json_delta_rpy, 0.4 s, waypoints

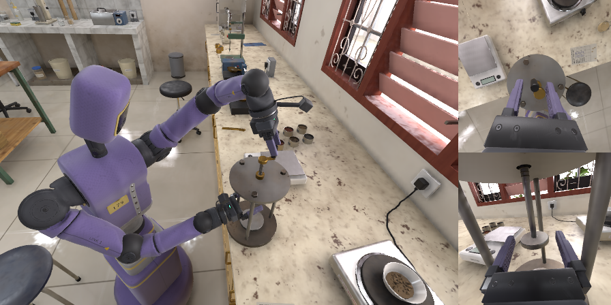R 402 277 932, 47 86 19, 88 -48 0, 68. L 423 308 1154, 39 14 -91, 34 -94 0, 37. Camera 598 -128 1516, -45 60 -66, 78 63 4

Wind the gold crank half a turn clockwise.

{"right": {"position": {"x": -34.2, "y": -61.3, "z": 3.6}, "rotation": {"roll": 0.1, "pitch": -0.1, "yaw": 0.0}}, "left": {"position": {"x": -23.9, "y": -10.0, "z": 61.9}}}
